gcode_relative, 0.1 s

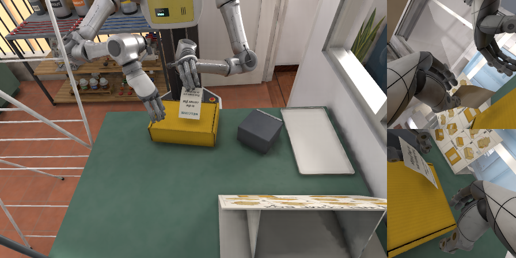R 699 -27 125, -1 -1 -100, 81 58 -1, 75, tips 11 6 133, 24 97 135, 6 97 135, -12 97 131. L 654 109 179, 82 26 -51, -54 10 -83, 22, tips 15 -31 135, 25 -69 135, 7 -69 135, -11 -70 131. Base. Camera 1301 173 690, -66 -7 -75, -3 100 -7

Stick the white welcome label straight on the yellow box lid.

T2 G91 G1 X0.9 Y-8.2 Z-1.4 A0.6 B-0.1 C0.3 S22.7
